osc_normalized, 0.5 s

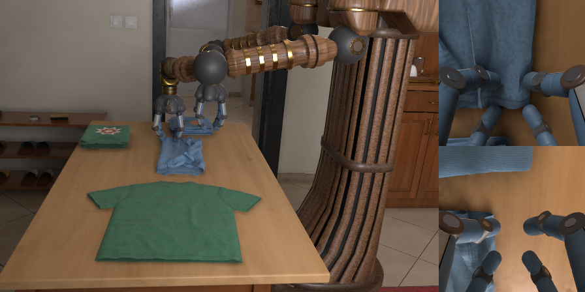R 476 -109 74, 0 0 -100, -70 72 0, 47, tips 0 -34 179, 34 0 179, 0 33 179, -34 0 179. L 640 -113 20, 0 0 -100, 75 66 0, 48, tips 0 34 179, 33 0 178, 0 -34 179, -34 0 179. Base. Camera 662 1616 584, -13 -94 -33, -99 11 5

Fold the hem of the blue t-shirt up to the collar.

[0.000, 0.000, 0.000, 0.000, 0.000, 0.000, 0.51, 0.000, 0.000, 0.000, 0.000, 0.000, 0.000, 0.000, 0.000, 0.000, 0.000, 0.000, 0.000, -0.010, 0.013, -0.005, 0.000, 0.000, 0.000, 1.00, 0.000, -0.143, -0.071, -0.204, 0.001, -0.110, 0.000, 0.208, -0.110, 0.205, 0.000, -0.108, 0.000, 0.000, 0.000]
